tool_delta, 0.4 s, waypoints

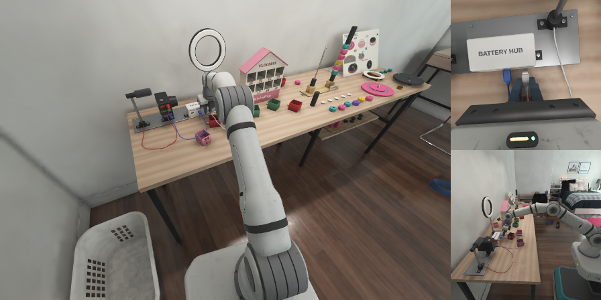R -99 558 852, -15 93 33, 90 0 43, 16. Camera 608, 0 72 70, 100 0 0

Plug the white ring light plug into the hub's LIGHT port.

R503500507500500500484
